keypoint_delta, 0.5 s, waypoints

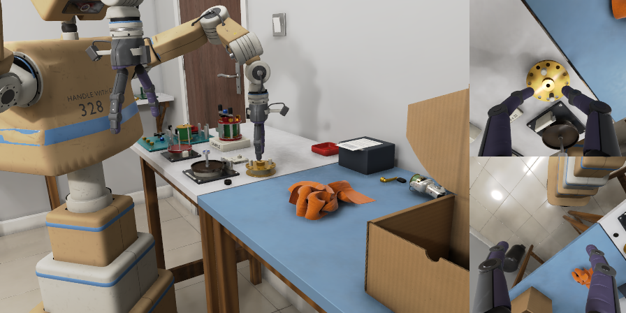R -197 153 803, 0 100 0, 31 0 95, 126, tips 0 -74 146, 0 74 147. L 57 353 1203, 0 100 0, -18 0 -98, 46, tips 0 31 146, 0 -31 146. Base. Camera 1236, -2 29 96, 100 5 0

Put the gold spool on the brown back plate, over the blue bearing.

R501500500499500500499501500 L500516499503500513497500491t500493500i500505500 B500500500
